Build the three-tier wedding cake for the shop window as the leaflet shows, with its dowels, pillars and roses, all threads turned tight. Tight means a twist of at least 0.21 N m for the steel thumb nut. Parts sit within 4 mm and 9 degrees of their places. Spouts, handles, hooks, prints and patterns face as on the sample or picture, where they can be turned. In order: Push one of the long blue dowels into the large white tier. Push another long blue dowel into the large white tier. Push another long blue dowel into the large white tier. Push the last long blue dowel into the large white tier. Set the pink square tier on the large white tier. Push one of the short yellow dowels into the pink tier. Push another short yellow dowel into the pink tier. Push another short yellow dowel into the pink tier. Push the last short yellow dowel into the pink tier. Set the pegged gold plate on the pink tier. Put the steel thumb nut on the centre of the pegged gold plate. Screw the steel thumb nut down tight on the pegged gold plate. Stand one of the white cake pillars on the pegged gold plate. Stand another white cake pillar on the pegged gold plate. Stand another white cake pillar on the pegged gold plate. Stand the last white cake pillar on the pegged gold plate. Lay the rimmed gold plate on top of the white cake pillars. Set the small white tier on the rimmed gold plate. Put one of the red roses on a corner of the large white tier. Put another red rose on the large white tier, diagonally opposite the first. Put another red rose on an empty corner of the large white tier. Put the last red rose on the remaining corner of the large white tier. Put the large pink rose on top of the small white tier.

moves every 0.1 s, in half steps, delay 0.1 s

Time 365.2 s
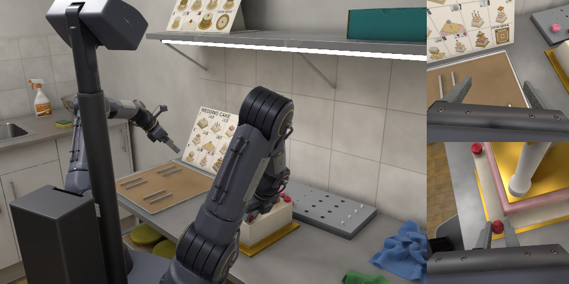C519 R524659518474587542585500552021e527552441 L456638632560576523535500406100e402571546

hold
hold
R500502498500500500511
hold
hold
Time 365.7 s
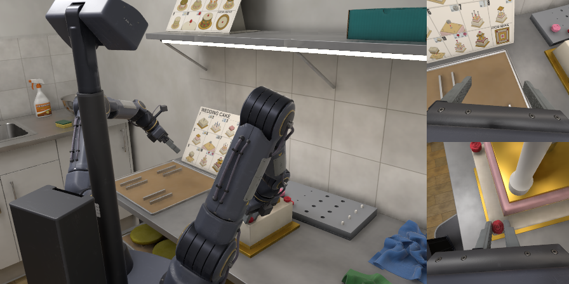C519 R524660518474587542585500552021e527552441 L456638632560576523535500406100e402571546

hold
hold
hold
R500490498
R500476498
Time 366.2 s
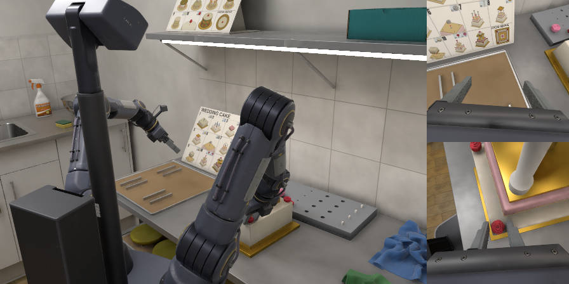C519 R524659518474587542585500552032e527552441 L456638632560576523535500406100e402571546

R504464494498502498500
R511464485496506496500
R524468472490512495500
R539480455483520493500
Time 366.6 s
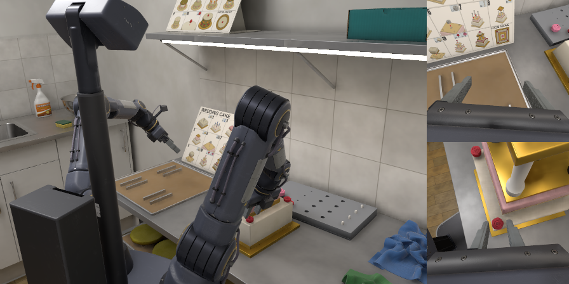C519 R528652514480590538589500547032e523550434 L456638632560576523535500406100e402571546

R546488446481524491500
R546494444479524490500
R544496444477524490500
R542498447477526492500
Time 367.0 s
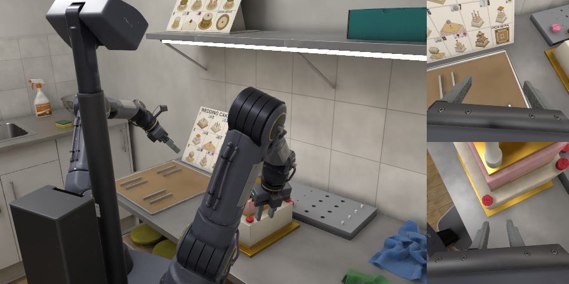C519 R538651502492596526596500529032e520549427 L456638632560576523535500406100e402571546

R542500447477526494500
R544502446476526496500
R544506446476524496500
R544510442476524496500
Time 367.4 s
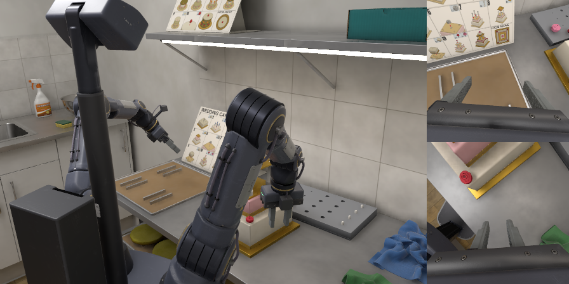C519 R548652491499600510599500510032e520549426 L456638632560576523535500406100e402571546

R538512447480522498500
R527514462486516499500
R516514477492510499500
R505506490
